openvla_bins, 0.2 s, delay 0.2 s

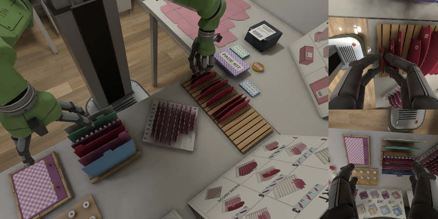R -249 62 448, -4 51 86, 78 -52 35, 126, tips 18 -74 147, 18 74 147, -18 74 147, -18 -74 147. L 150 -168 815, -3 68 73, 55 62 -56, 5, tips 19 11 146, 18 -10 147, -18 -10 146, -18 11 147. Base. Camera 654, 4 -51 -86

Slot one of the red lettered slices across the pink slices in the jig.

128 128 128 128 128 128 255 128 128 128 128 128 128 128 128 128 128 128 128 128 129 130 128 128 128 11 128 127 128 128 129 128 128 129 128 128 127 128 128 128 128
